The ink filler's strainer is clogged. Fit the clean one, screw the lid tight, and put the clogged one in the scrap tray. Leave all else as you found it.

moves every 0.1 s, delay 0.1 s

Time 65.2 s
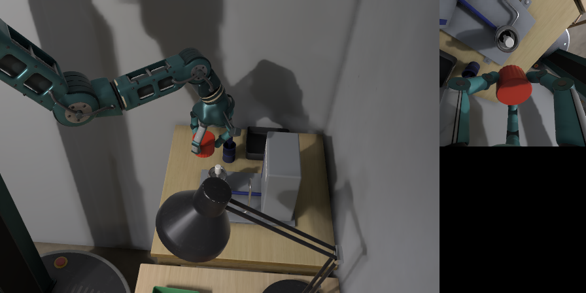C547 R499715456480598499402480493051t500466652i529517651m471516651e432658430

R520503470
R511518481499500500500
R505521492
R501517499
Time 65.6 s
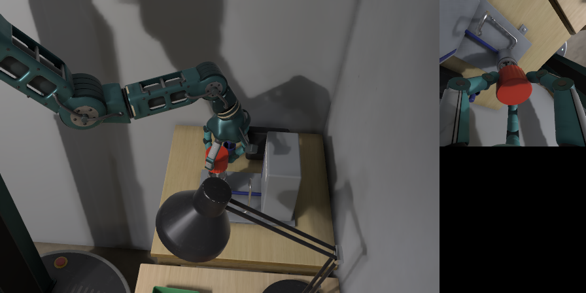C547 R505719447479598499402479493051t500466652i529517651m471516651e436656428

R500509501
hold
R500500500
hold
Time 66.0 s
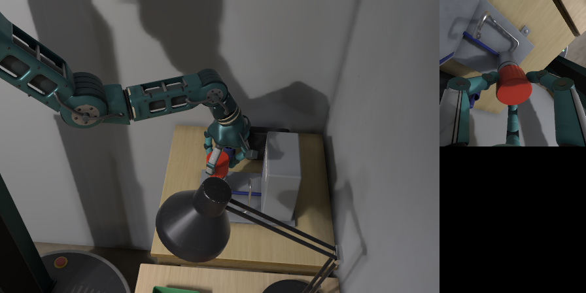C547 R505722447480598498402480493051t500466652i529517651m471516651e437656428

hold
R500503501500500499500
R499506501500500498500
R499507500
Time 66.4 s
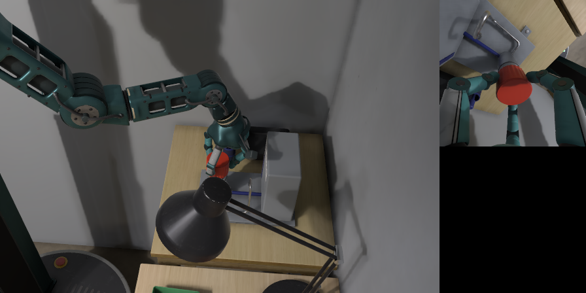C547 R505724447481598498402481493051t500466652i529517651m471516651e436657428

R500506500501500499500
R501504500
R500504500
hold
